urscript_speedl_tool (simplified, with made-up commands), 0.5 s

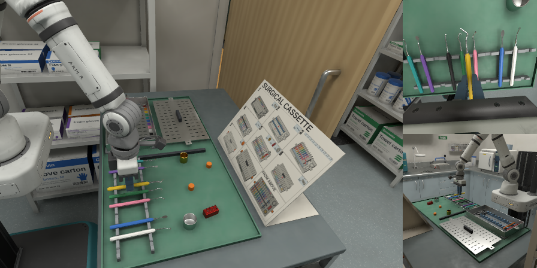R -149 557 479, 0 100 -1, 29 -1 -96, 8. Base. Camera 640, 6 60 80, 100 -10 0

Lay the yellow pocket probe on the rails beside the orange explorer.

speedl(in_tool([0.004, -0.238, -0.001, 0.00, 0.00, 0.00]), a=5)
rq_move(254)
set_base([0.000, 0.000, 0.000])
